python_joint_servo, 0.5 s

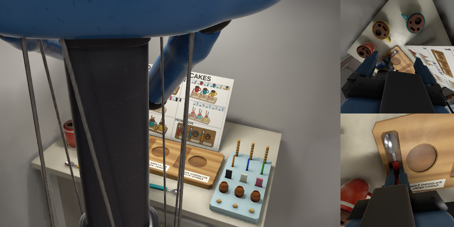R joints -31 29 48 0 -77 60, 517 42 36, 0 -1 -100, -49 -87 0, 13. L joints -17 52 49 0 -101 27, 680 29 278, 0 0 -100, 16 -99 0, 94. Torso joints 845. Base. Camera -654 -24 843, 85 -13 -51, -14 -99 3
right.servo_j([-0.534, 0.503, 0.835, -0.005, -1.340, 1.049])
right.gripper.move(0.013)
left.servo_j([-0.303, 0.914, 0.851, -0.001, -1.766, 0.463])
left.gripper.move(0.094)
torso.move(0.845)
base.move(0.000, 0.000, 0.000)

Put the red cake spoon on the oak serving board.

right.servo_j([-0.530, 0.505, 0.826, 0.004, -1.333, 1.042])
right.gripper.move(0.023)
